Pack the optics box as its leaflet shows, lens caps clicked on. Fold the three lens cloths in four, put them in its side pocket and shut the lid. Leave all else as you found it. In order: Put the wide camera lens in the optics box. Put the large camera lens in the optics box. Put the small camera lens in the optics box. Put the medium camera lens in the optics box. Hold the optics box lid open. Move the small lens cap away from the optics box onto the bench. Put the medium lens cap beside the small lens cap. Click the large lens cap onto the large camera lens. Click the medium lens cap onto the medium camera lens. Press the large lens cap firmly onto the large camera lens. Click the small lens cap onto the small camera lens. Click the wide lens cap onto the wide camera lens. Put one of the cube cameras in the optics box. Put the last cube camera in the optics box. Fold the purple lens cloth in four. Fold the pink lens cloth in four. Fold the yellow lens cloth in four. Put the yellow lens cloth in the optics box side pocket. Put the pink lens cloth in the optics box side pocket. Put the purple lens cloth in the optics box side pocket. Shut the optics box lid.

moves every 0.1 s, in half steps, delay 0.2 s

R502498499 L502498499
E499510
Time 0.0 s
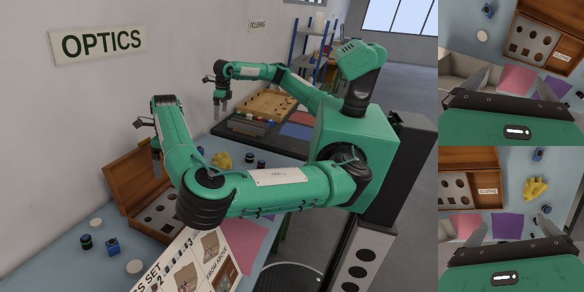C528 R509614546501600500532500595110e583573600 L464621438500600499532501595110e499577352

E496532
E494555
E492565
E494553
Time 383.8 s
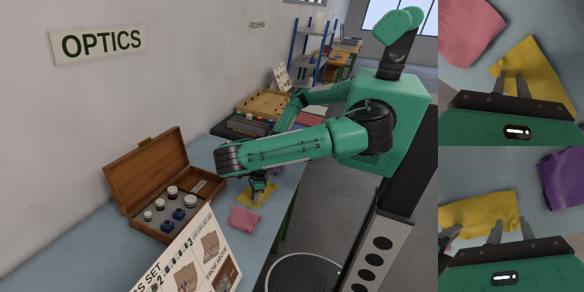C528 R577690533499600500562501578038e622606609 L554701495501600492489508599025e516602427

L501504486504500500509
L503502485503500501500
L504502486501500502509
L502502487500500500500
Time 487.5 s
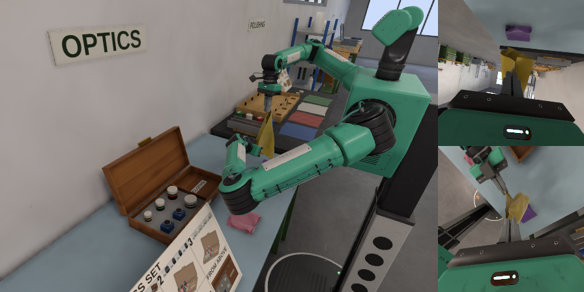C528 R564605544504599487446513583001e626544617 L558650529558547566425500566002e523612401

R509500500497534499500 L493490474494496506500
R509500500498532501500 L495488473494496506500
R509502500498534501500e513492502 L495488473494496506500
R509502500497534499500 L494488476494496506500e492472484
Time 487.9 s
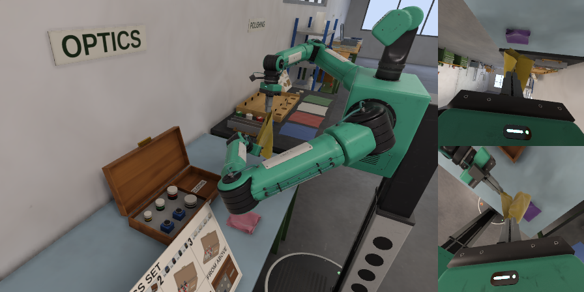C528 R565606544501599485465514592001e628544618 L557648525555551566423500564002e522609397

R506502499497534499500 L495490478494496506500e493472486
R507502501499534498500 L495488478493498504500
R509502500500534500500 L497488477493498504500
R508504498498534501500 L497488477494496506500
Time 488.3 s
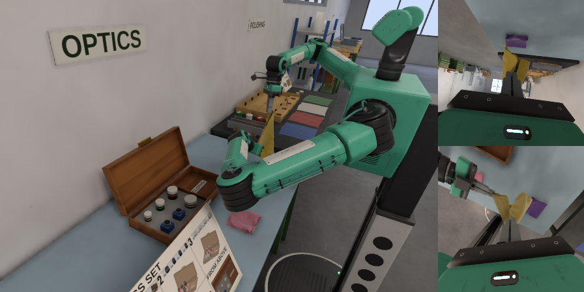C528 R566607545498599484490516598001e631542619 L555646520551557565421500562002e520603393

R508504498497534499500 L498488479494496506500
R510504497497532499500 L498488479494496506500
R508504498497532499500 L498486479492496506500
R508504498497534499500 L497486481490496507500
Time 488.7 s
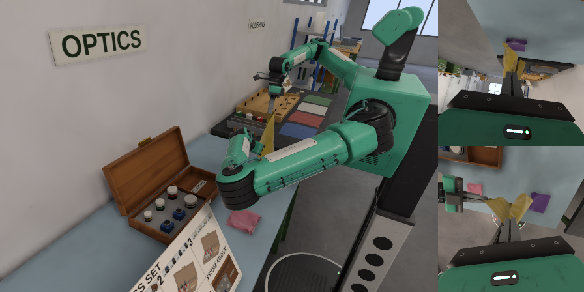C528 R567608545494599484516517597001e634542620 L554643515547562563420500560002e519598389

R508504498496534497500e504496498 L499486480490498507500
R508504498495532496500e504496500 L499486480489496506500
R508504498494532494500e503500501 L499484480489496506500
R508506498494534494500e504502503 L500484482492496506500
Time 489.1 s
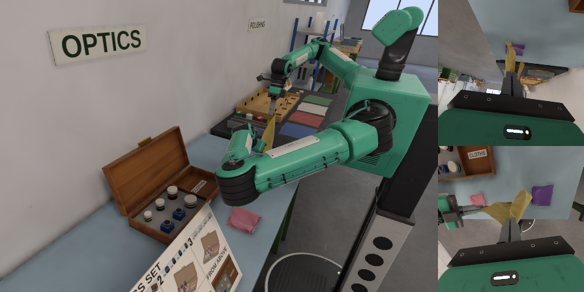C528 R569609544492598484541518590001e635542621 L553641511542568560418500557002e519592386

R507508496494534497500e503504501 L501486481492498506500
R509508495494532497500e506504503 L501486481490498507500
R510508497495532496500 L502484483489496506500
R508508498494534494500 L501484484489496506500
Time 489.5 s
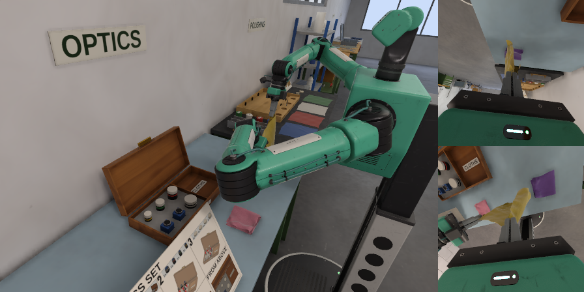C528 R570611544491598482563520575001e637542621 L552638507537574556417500555002e518588385

R507508496494534494500 L501486484490496507500
R509508495494532497500 L501486484492496506500
R509508495494532497500 L501488484491498505500
R510508497494532494500 L501486486489498506500
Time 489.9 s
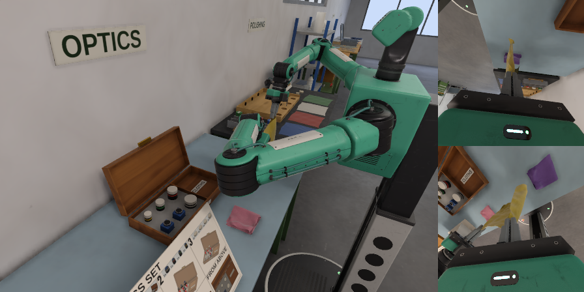C528 R571613543491598480581519556001e638542622 L552634503532580551415500553002e517583384

R508510498494532494500e503498501 L501486486490498507500
R507510496495534496500 L501488486490498507500
R506508494495534496500 L503488485489498506500
R508508494494532494500 L503486485489498506500
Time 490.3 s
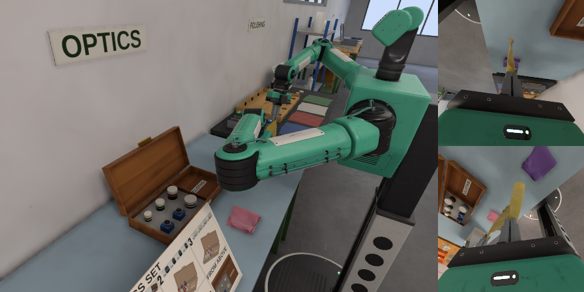C528 R573615543489597478593518533001e639543622 L552632500527585546414500551002e517579384

R509510495494532492500 L502488487489498506500e494480510
R509512495494532492500 L502488487489496506500e494476510
R509512495494532494500 L502488487489498506500
R508510494494532494500 L502488487489498506500
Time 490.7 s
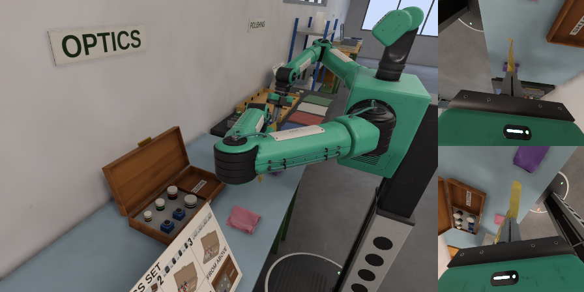C528 R574618542489597477599513508001e639543622 L552629497523589539413500550002e516576386

R508510494494532494500 L502488487489498506500
R506512494496532493500e495498498 L502488487490498507500
R506512494496532493500e495494498 L503490489491498505500
R507510492494534494500 L503490489491498505500
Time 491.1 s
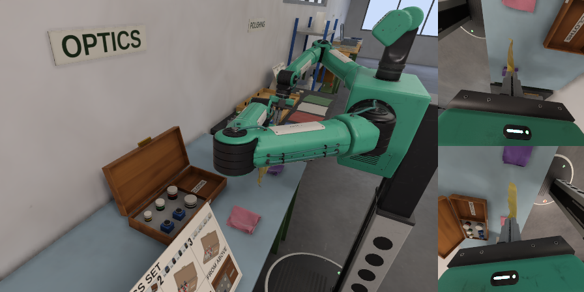C528 R575621541488596476598508483001e640544623 L552627495518593532412500548002e515571388

R507510492494534492500 L503488489489498506500
R508512494494530494500 L504490491490498507500
R505508497496518497500 L503492494
L503496496498498501500
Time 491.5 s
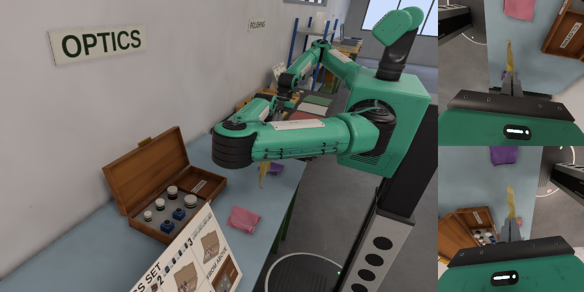C528 R576623539488596476591501459001e639544622 L552625492514596526412500547002e514568391

hold
hold
hold
hold
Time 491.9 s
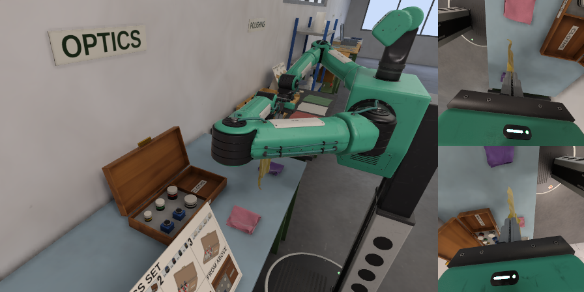C528 R577624539487596475589500454001e639545623 L552624492512596524411500546002e514567392

hold
hold
hold
hold
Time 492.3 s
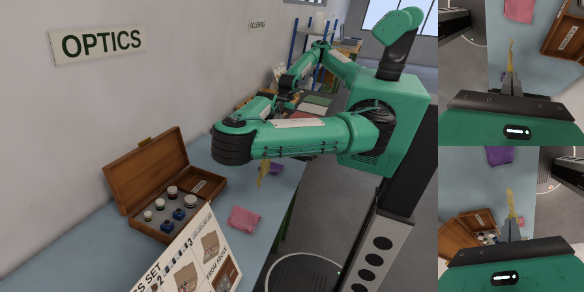C528 R577624539487596475589500454001e639545623 L552624492512596524411500546002e514567392

hold
hold
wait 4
R525506487494500489500 L524506485495502491500
R547514477490498481500 L544516472490504481500
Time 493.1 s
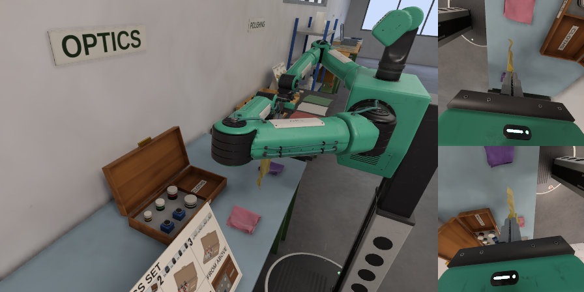C528 R577624539487596475589500454001e639545623 L552624492512596524411500546002e514567392

R554520474489496479500 L551520468488504477500
R554522474489496479500e490518498 L552520470488504477500
R554524474488496477500e491516500 L551522473489504479500
R551526473488496477500 L551526473489502479500
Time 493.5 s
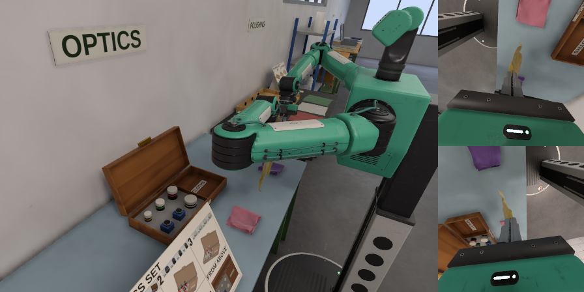C528 R584627536498595470589487456001e639548623 L560627487524595518413513547002e514570391

R550530474489498479500 L551530473489502479500
R546530476490498481500 L548530475491504478500e503526501
R544536477490496481500 L542536478491504480500
R537542480492496484500 L535542481492502484500
